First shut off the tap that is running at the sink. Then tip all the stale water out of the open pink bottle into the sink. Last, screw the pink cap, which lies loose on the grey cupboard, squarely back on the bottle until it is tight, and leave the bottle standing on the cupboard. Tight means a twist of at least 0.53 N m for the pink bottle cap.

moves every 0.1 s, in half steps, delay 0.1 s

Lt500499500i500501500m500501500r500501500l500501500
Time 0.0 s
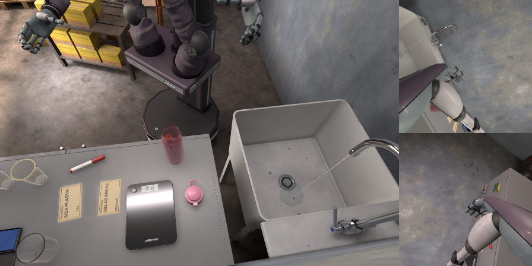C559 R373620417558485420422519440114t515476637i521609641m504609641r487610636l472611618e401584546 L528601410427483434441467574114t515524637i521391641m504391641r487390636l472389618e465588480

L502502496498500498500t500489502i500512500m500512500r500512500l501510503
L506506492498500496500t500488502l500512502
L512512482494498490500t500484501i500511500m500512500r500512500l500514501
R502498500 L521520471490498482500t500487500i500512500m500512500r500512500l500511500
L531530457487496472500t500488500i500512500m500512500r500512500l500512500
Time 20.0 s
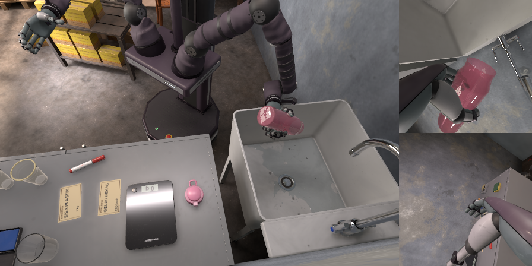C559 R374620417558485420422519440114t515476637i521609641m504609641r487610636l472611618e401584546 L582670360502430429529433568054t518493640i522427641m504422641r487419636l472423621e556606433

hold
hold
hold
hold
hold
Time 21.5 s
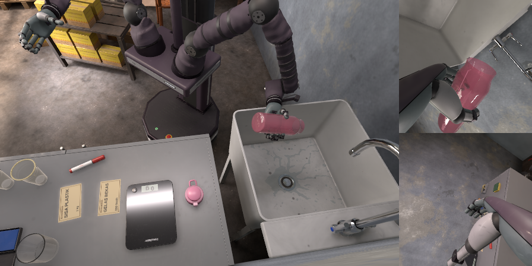C559 R374620417558485420422519440113t515478638i521606641m504607641r487607636l472609619e401584546 L578674360481438424505422563054t518493640i522427641m504422641r487419636l472423621e555606432

L486512500511498448500
L486508500511500448500
L488500500511500448500
L488488500511500448500
L490480500509500448500
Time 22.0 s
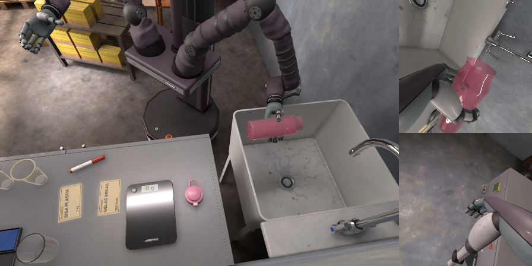C559 R374620417558485420422519440113t515478638i521606641m504607641r487607636l472609619e401584546 L575676359464452420480420557054t518493640i522427641m504422641r487419636l472423621e550602434

L492472500509500448500
L492468500509500448500
L492464500511500448500
L488464500511500448500
L478466499507502450500
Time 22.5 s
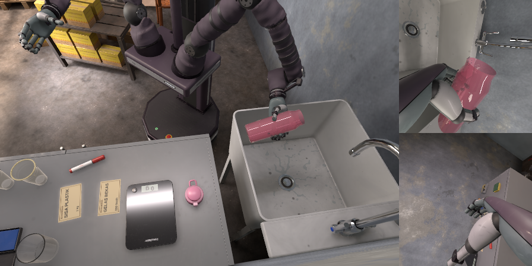C559 R374620417558485420422519440113t515478638i521606641m504607641r487607636l472609619e401584546 L573671359450473418453428552054t518493640i522427641m504422641r487419636l472423621e541594438

R500500502 L464470497505506450500
R506504496500498500500 L444476493501512454500
R514510488500496502500 L422482488499518454500
R531522475500492504500 L400488483495524458500
R547534461500488506500 L382492481493528458500
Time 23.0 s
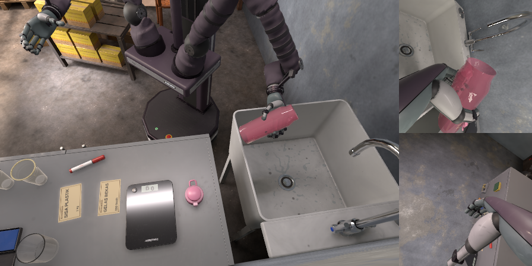C559 R376622415560486421423518438113t515478638i521606641m504607641r488607636l472609619e400584544 L561668357438492422437445555054t518493640i522427641m504422641r487419636l472423621e533588443

R565548446500484506500 L372494481491532460500
R582560432502480508500 L368496481491534460500
R594566422502478510500 L365496479489534460500
R600570417500476510500 L365496479489534460500
R600572417500476510500 L365496479489534460500
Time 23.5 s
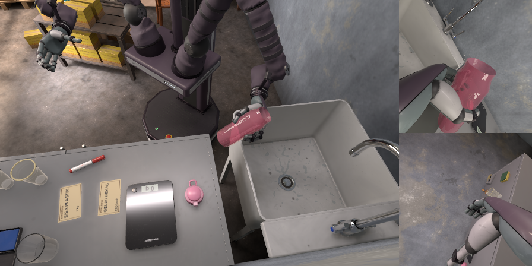C559 R391633403570490430431514429113t515478638i521606641m504607641r487607636l472609619e390585531 L535668353423506437439466572054t518493640i522427641m504422641r487419636l472423621e527585446

R602572415500476510500 L364496481491534460500
R602572415500476510500 L362496480491534460500
R604572415498476510500 L362496480491534460500
R604574417498476510500 L363494478491534462500
R604572417498476510500 L362494480491534462500
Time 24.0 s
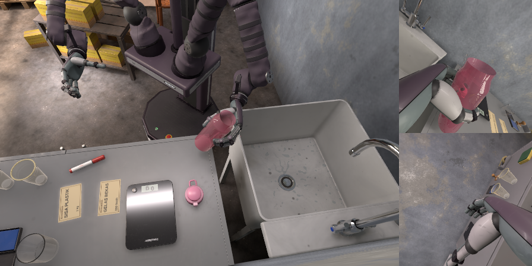C559 R412647387582494442443509418113t515478638i521606641m504607641r487607636l472609619e381592507 L509669349415525455450486586054t518493640i522427641m504422641r487419636l472423621e523584449

R604572417498478510500 L362494480489532462500e482494504
R604572417498478510500 L364498483489532462500
R606572417498478510500 L376506483491528464500
R606572417498478510500 L392518487493526468500
R606572415498478510500 L416534490495520476500
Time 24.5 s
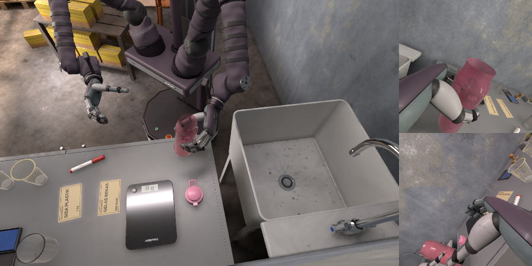C559 R435663369591499458458504409113t515478638i521606641m504607641r487607636l472609619e379603482 L482671346416546472469502595054t518493640i522427641m504422641r487419636l472423621e522583448

R604572417496480508500 L438548494494514482500
R602572421496482508500 L464558497496508490500
R600570429498484506500 L482560500
R588562442498488506500 L492550502
R575552456498492504500 L498538504
